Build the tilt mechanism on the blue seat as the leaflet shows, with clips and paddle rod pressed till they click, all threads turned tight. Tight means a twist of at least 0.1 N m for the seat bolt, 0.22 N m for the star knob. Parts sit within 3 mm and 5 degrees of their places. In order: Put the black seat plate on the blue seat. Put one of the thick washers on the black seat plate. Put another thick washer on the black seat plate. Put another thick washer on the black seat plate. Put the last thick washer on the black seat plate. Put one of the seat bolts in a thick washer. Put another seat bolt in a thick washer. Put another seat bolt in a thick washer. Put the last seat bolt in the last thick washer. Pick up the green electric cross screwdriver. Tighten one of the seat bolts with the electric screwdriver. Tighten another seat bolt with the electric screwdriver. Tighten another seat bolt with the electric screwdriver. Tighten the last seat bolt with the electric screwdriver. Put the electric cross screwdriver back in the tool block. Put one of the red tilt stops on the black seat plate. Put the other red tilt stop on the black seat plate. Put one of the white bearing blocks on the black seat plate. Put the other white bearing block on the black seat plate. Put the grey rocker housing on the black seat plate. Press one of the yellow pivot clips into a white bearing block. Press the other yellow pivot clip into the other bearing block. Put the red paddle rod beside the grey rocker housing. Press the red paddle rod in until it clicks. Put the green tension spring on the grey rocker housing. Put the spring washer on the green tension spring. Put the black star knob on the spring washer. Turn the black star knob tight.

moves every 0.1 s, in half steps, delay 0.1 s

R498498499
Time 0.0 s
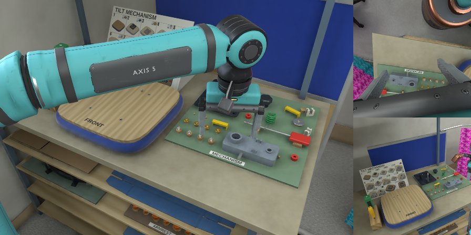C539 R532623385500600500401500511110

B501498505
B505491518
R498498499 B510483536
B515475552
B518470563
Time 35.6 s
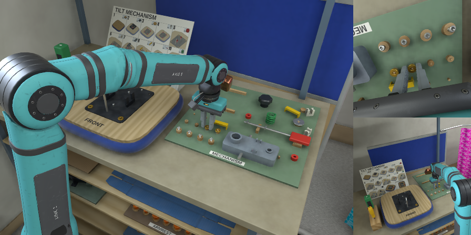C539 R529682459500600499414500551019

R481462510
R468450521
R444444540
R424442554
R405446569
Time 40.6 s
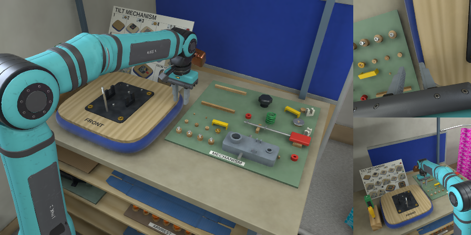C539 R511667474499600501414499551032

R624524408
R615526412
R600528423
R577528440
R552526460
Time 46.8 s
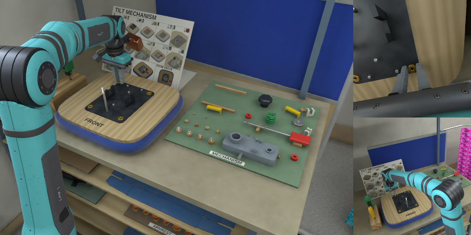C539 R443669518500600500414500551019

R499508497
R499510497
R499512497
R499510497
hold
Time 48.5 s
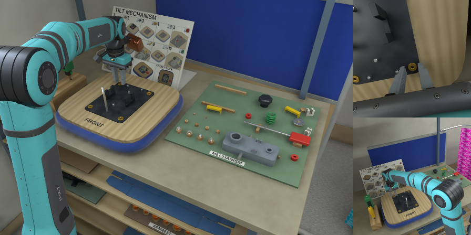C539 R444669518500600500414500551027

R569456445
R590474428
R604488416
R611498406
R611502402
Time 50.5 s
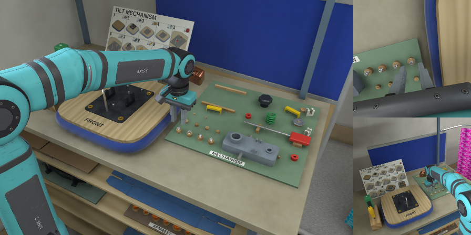C539 R503673457500600500414500551027

hold
R497506496
R497516496
R497526496
R499532497
R499528497
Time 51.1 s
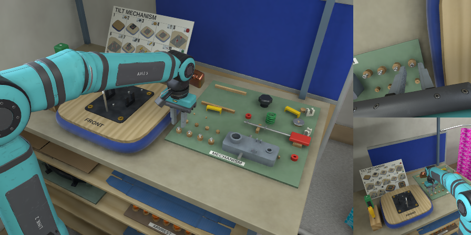C539 R503677456500600500414500551027

R499520497
R498512499
hold
hold
R499498497
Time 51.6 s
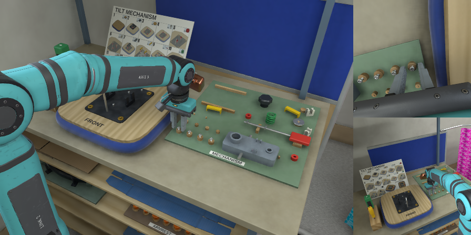C539 R503680456500600500414500551027

R499496497500500500481
hold
hold
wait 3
R499490497
R496480498
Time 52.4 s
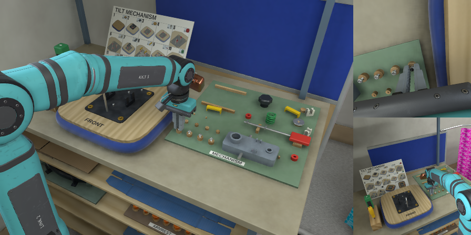C539 R504680456500600500414500551010

R491458500
R479440505
R458420509
R434410516
R408410522
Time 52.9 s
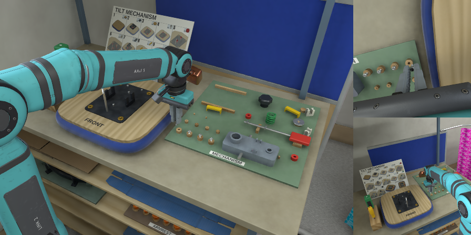C539 R499669458500600500414500551010

R391412529
R380416532
R374418533
R372420532
R371420534
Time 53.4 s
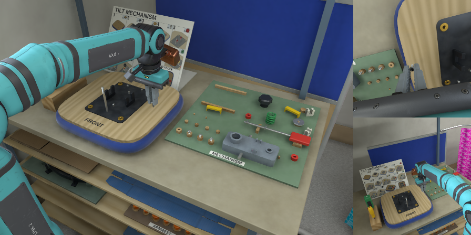C539 R479655463501600500414501551010

R370420533
R370420533
R368426532
R367436534
R366460536
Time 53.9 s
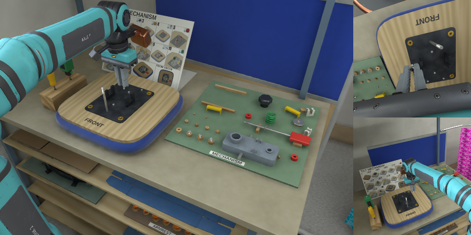C539 R454640470501600500414501551010

R365484537
R371520536
R379550534
R398582528
R419602522
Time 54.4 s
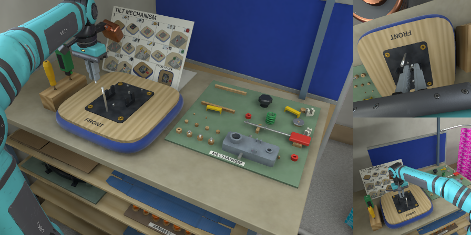C539 R430641477501600500414501551010

R447612514
R468608508
R483588502
R494562499
R496534498
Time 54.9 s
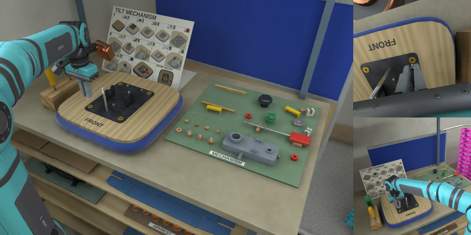C539 R421661479500600500414500551010

R499516497
hold
hold
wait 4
R502498496
hold
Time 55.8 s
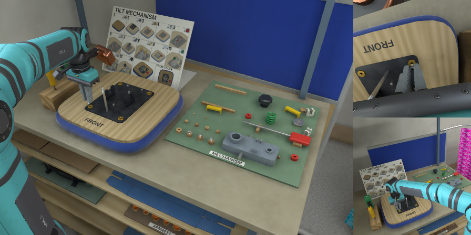C539 R421664479500600500414500551010

hold
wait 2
R501500498
R501504498
R498510499
R498516499
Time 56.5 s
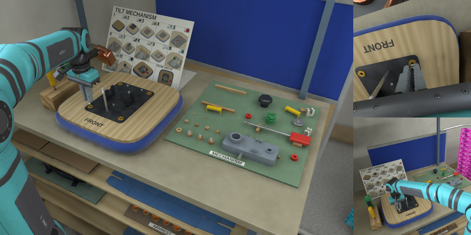C539 R421664479500600500414500551010

R499518497
R499518497
R499514497
R501512498
R501512498
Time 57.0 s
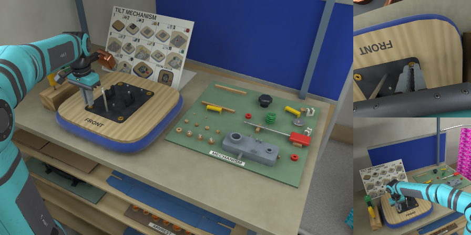C539 R421668479500600500414500551010

R501510498
hold
hold
R499500497
hold
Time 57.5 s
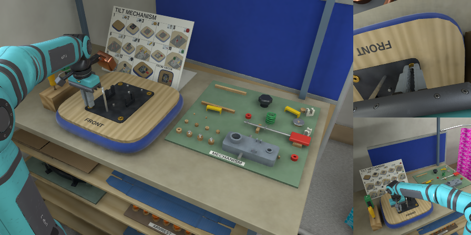C539 R421670479500600500414500551010

hold
R501498498500500500508
hold
hold
hold
R499494497
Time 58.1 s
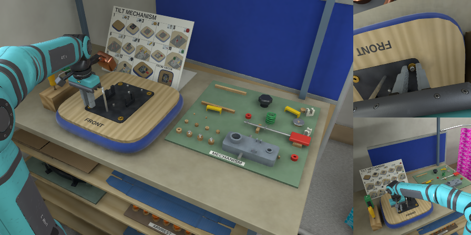C539 R421670479500600500414500551018

R499484497
R499466497
R498440499
R501412498
R504388497
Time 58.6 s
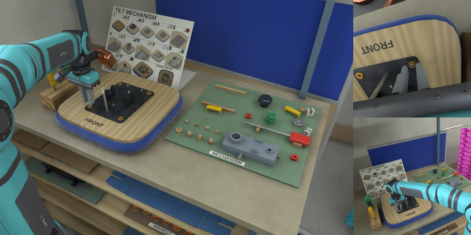C539 R421663479500600500414500551018

R516380493
R532384488
R559404480500500500508
R586428472
R611452465
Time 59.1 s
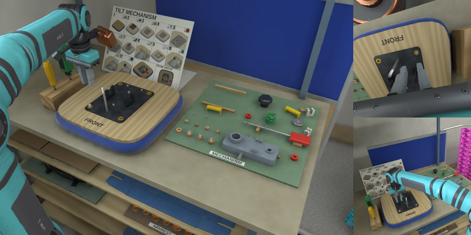C539 R426644477500600500414500551026

R626472458
R632490456
R634508455
R633528457
R633544457
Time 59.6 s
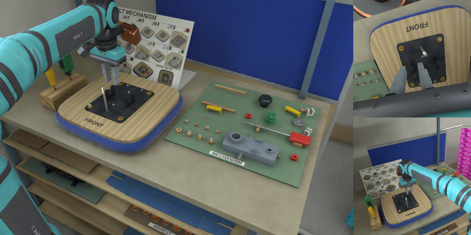C539 R453641469499600500414499551026

R631556458
R629562457
R628564459
R628564459
R626564458
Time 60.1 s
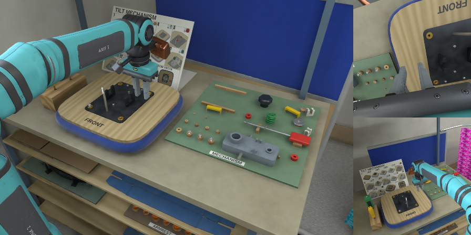C539 R475651463499600500414499551026

R627564456
R626566458
R626568458
R617566462
R601564466
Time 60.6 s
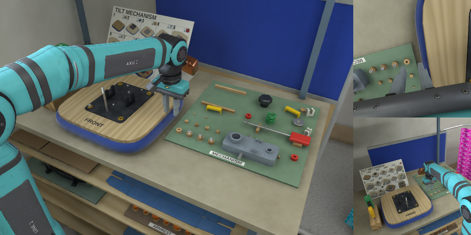C539 R502665455499600500414499551026

R578554475
R552544481
R529530489
hold
hold
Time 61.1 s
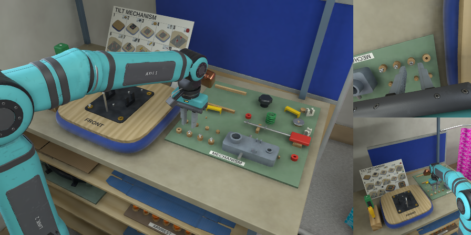C539 R513673451500600500414500551026

hold
R499498497
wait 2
R499506497
R499516497
R498526499
R498530499
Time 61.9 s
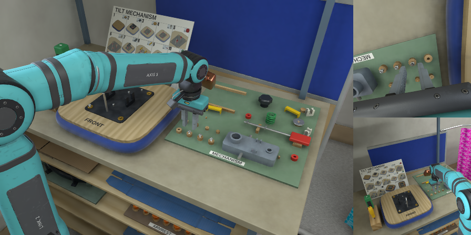C539 R513674451500600500414500551026

R498528499
R497522496
hold
hold
hold
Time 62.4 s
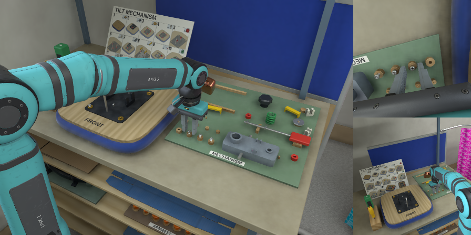C539 R513680451500600500414500551026

R498498499500500500482
hold
hold
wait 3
R499490497
R498478499
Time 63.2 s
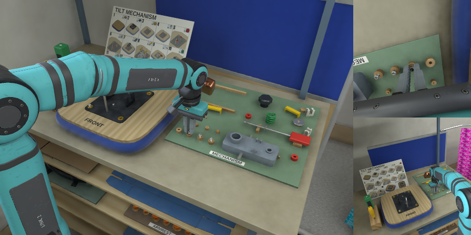C539 R513680451500600500414500551010

R492460498
R481442501
R459432505
R433428509
R405436514
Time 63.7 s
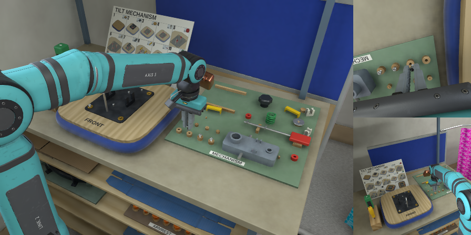C539 R509672452500600500414500551010

R381446517
R366460520
R357470519
R353478522
R351482521
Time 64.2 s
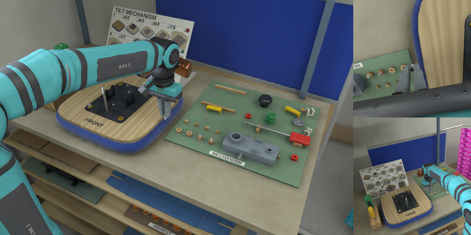C539 R489663455500600499414501551010

R353486522
R358490522
R373500519
R394508514
R426514510
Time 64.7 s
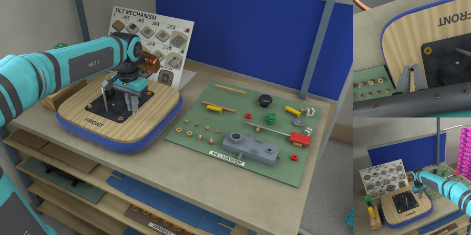C539 R460661460501600499414501550010

R453514506
R477510501
R489506499
hold
hold
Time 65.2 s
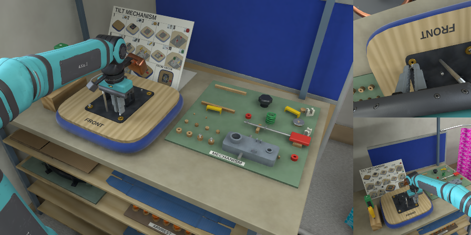C539 R452664461500600500414500551010

hold
R501502498
R501506498
R501514498
R501518498
R500518500
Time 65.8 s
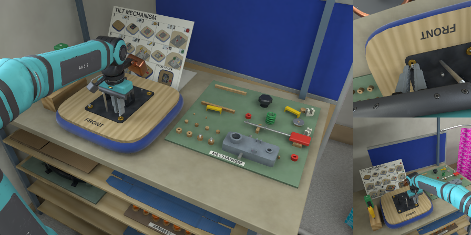C539 R452665461500600500414500551010

R498516499
R499514497
R499514497
R499512497
R499510497
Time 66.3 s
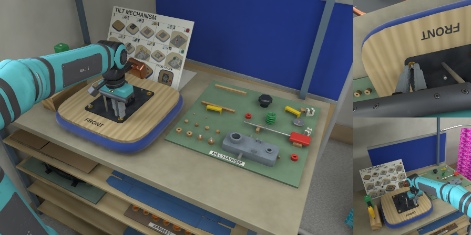C539 R452669461500600500414500551010

R499506497
hold
R501500498
hold
hold
R501500498500500500508
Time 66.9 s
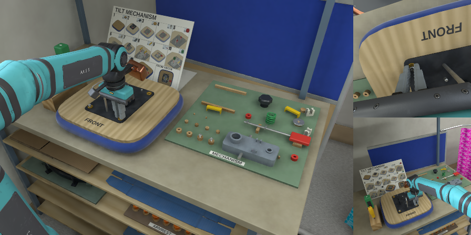C539 R452670461500600500414500551010

hold
hold
hold
R499492497
R499484497
R504472497
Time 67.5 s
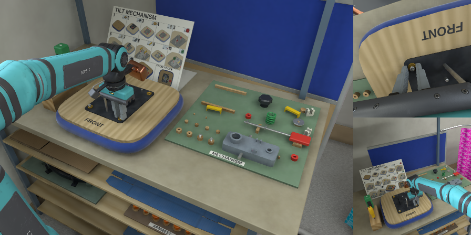C539 R452670461500600500414500551018

R512458495
R532454492
R556456485
R582470479
R608488475
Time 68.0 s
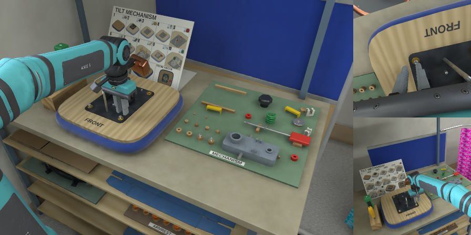C539 R457663460500600500414500551018

R623504472500500500508
R634514469
R636518468
R639520467
R639520467
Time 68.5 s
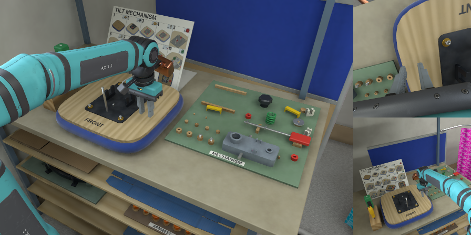C539 R481664455499600500414499551026

R639520467
R639520467
R636520468
R627524469
R610526474
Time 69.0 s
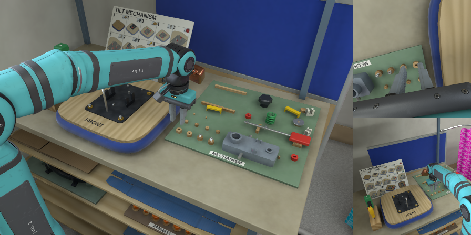C539 R508668449499600500414499551026

R585526478
R556524485
R531518490
hold
hold
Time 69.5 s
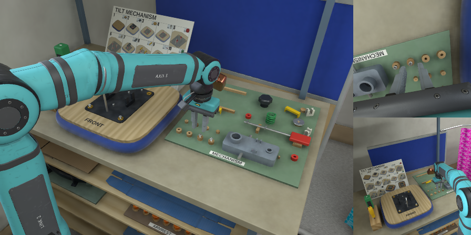C539 R522673446499600500414499551026

R501500498
hold
hold
R499506497
R499514497
R499526497
